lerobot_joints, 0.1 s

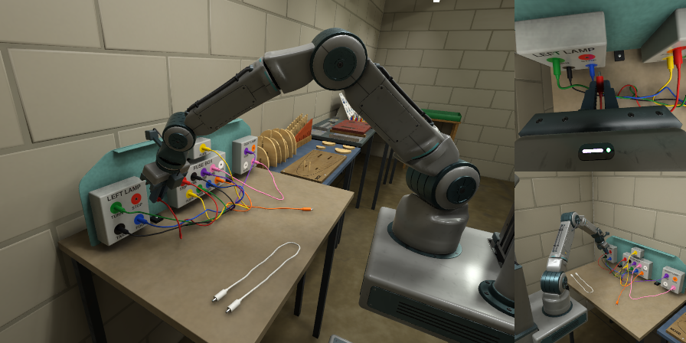R joints -36 44 -15 81 -9 31 38, 708 253 144, 49 -4 -87, -8 -100 1, 12. Torso joints 555. Base. Camera 173 723 492, 42 -83 -37, -88 -46 4
{"j1.pos": -35.6, "j2.pos": 44.4, "j3.pos": -15.3, "j4.pos": 80.9, "j5.pos": -8.9, "j6.pos": 30.7, "j7.pos": 37.9, "grip.pos": 11, "t1.pos": 555.1, "forward.pos": 0.0, "left.pos": 0.0, "turn_left.pos": 0.0}

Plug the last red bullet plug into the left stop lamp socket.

{"j1.pos": -35.2, "j2.pos": 47.7, "j3.pos": -14.3, "j4.pos": 76.1, "j5.pos": -8.3, "j6.pos": 31.7, "j7.pos": 37.4, "grip.pos": 0, "t1.pos": 555.2, "forward.pos": 0.1, "left.pos": 0.0, "turn_left.pos": 0.0}
